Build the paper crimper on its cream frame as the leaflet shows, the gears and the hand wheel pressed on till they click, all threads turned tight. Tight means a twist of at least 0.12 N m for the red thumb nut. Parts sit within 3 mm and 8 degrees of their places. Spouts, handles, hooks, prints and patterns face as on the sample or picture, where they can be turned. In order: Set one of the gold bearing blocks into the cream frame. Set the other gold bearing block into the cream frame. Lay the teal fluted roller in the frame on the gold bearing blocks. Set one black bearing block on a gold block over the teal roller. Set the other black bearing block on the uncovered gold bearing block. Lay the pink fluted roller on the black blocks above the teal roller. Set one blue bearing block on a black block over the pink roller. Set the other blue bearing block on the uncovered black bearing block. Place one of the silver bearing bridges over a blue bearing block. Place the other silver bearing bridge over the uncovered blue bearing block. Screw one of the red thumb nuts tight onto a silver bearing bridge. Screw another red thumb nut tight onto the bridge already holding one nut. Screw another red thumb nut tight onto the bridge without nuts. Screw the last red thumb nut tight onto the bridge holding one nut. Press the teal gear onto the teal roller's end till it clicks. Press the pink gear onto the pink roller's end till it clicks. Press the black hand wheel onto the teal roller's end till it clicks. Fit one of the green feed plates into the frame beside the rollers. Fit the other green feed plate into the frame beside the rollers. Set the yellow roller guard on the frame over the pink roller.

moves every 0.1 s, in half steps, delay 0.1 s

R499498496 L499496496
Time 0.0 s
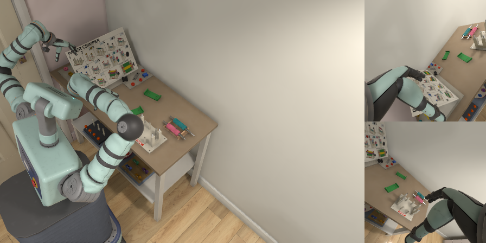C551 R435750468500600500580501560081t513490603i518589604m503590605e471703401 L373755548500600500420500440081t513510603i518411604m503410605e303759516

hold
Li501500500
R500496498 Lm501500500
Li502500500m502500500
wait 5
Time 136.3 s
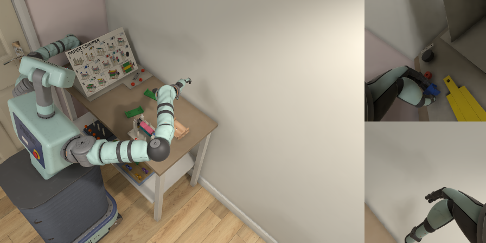C551 R522765511528588539551452571081t513490603i518589604m503590605e495738402 L370836648500600500449500414018t513476605i520447606m505446606e321780565

Lt501492498i499504498m500502498
Lt502486496i499505498m500503498
Lt502483495i499507498m500505498
Lt501485496
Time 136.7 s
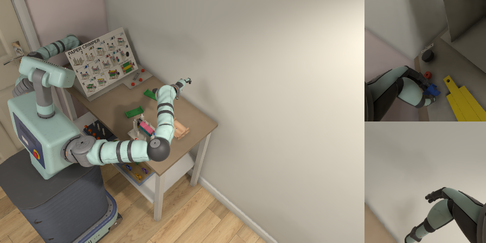C551 R522765511528588539551452571081t513490603i518589604m503590605e495738402 L370836648500600500449500414016t513476604i520448606m505447605e321780565

Li499509497m500506498
hold
hold
L499466496500502500500
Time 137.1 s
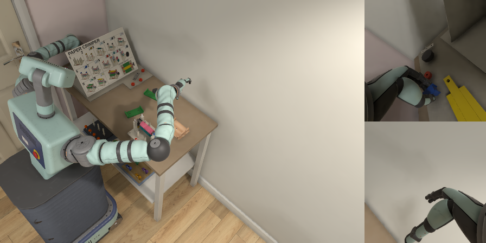C551 R522765511528588539551452571081t513490603i518589604m503590605e495738402 L370836648500600500449500414015t512475604i520449606m506447605e321780565

L499434496500504500500
L499412494500508500500
L501400492500512500500
L504394487500514500500
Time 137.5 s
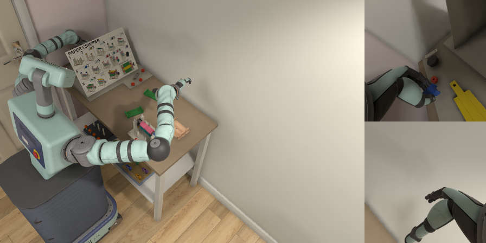C551 R522765511528588539551452571081t513490603i518589604m503590605e495738402 L370825648500600500446500416015t512475604i520449606m506447605e319775566

L507394483502516498500
L510394479502518498500
L513396474500520498500
L518398467500520498500t503486496i499507498
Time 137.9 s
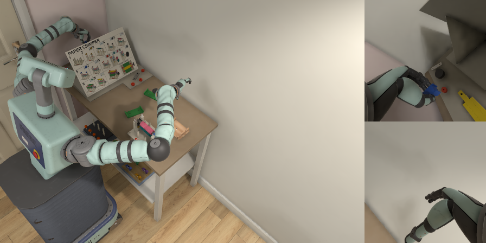C551 R522765511528588539551452571081t513490603i518589604m503590605e495738402 L372799644501600501435501424015t512475604i520449606m506447605e316763565

L522400463502522498500
L527404458503522496500
L532410453501522496500
L537414447501522496500
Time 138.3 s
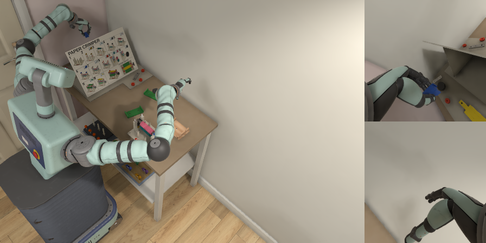C551 R522765511528588539551452571081t513490603i518589604m503590605e495738402 L376780637502600503424504435015t513475605i521448606m506447605e316758565

L544420445503524496500
L549428439502524498500
L551436436500524498500
L556444432501526496500
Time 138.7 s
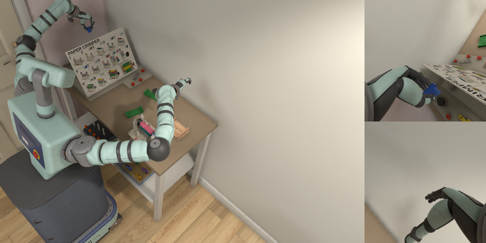C551 R522765511528588539551452571081t513490603i518589604m503590605e495738402 L386763625505600504414506449015t513475605i521448606m506447605e319753565

L560450431501526496500
L561458427500526498500e534484506
L564468424498526498500
L564476422498526498500
